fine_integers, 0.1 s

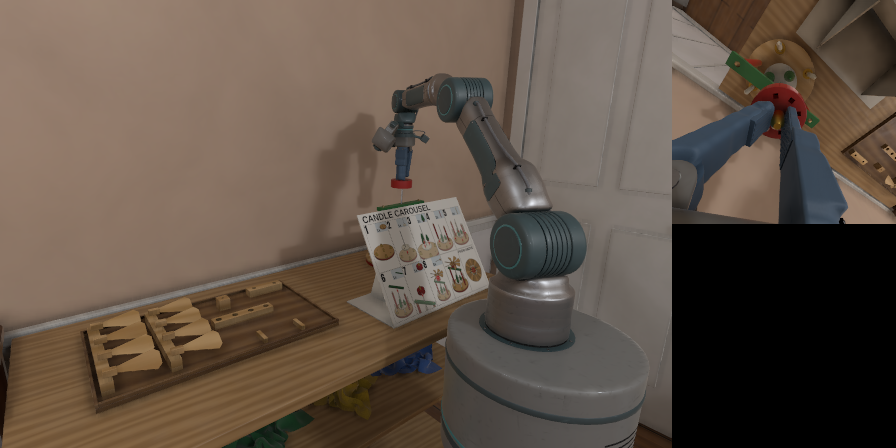R 680 -213 318, 1 1 -100, -49 87 1, 14. Base. Camera -388 686 507, 83 -49 -25, -51 -86 0
67975,-21320,31833,-7867,30268,175,1444,0,0,0

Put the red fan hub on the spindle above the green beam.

67902,-21898,31389,-7984,30196,67,30,-1,2,1
